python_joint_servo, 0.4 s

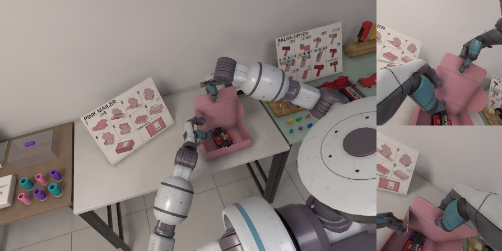R joints 84 21 -61 95 42 -95 58, 766 35 1124, -7 1 -100, 100 1 -7, 0, tips 22 47 153, 30 64 155, 6 65 154. L joints 26 38 -21 122 26 -41 80, 673 111 1044, 37 -79 -50, -93 -33 -16, 43, tips 21 -25 153, 30 -87 154, 6 -91 154. Torso joints 534. Base. Camera -107 327 2029, 63 -11 -77, -29 -95 -11
right.servo_j([1.462, 0.362, -1.067, 1.656, 0.730, -1.666, 1.015])
right.gripper.move(0.000)
right.move_thumb(0.022, 0.047, 0.153)
right.move_index(0.030, 0.064, 0.155)
right.move_middle(0.006, 0.065, 0.154)
left.servo_j([0.446, 0.665, -0.374, 2.131, 0.459, -0.716, 1.391])
left.gripper.move(0.043)
left.move_thumb(0.021, -0.025, 0.153)
left.move_index(0.030, -0.087, 0.154)
left.move_middle(0.006, -0.091, 0.154)
torso.move(0.534)
base.move(0.000, 0.000, 0.000)

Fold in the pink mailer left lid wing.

right.servo_j([1.455, 0.361, -1.073, 1.652, 0.726, -1.660, 1.014])
right.move_thumb(0.025, 0.077, 0.139)
right.move_index(0.029, 0.042, 0.144)
right.move_middle(0.007, 0.055, 0.149)
left.servo_j([0.427, 0.399, -0.368, 2.113, 0.071, -0.815, 1.430])
left.gripper.move(0.044)
left.move_index(0.030, -0.089, 0.155)
left.move_middle(0.005, -0.091, 0.155)
